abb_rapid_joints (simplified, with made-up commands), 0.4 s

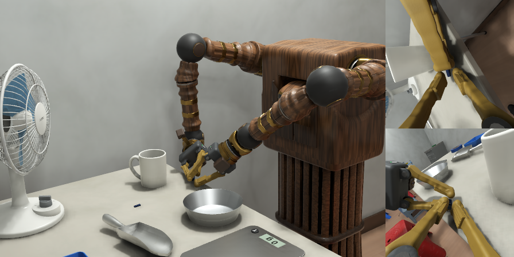R joints 111 0 -2 115 -55 82 38, 468 -78 27, 56 80 -21, 54 -54 -64, 6. L joints 101 18 53 112 19 37 22, 484 -45 24, 54 -55 -64, -62 26 -74, 13. Torso joints 242. Camera 1210 1068 567, -52 -80 -28, -83 56 -4
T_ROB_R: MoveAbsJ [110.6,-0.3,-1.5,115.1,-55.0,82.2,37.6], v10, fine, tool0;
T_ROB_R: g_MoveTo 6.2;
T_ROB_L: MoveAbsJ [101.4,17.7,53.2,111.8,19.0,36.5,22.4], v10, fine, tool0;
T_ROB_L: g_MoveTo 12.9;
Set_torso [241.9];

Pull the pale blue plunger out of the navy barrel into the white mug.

T_ROB_R: g_MoveTo 0.2;
T_ROB_L: MoveAbsJ [101.1,17.6,53.7,111.9,19.7,37.0,23.3], v10, fine, tool0;
T_ROB_L: g_MoveTo 13.0;
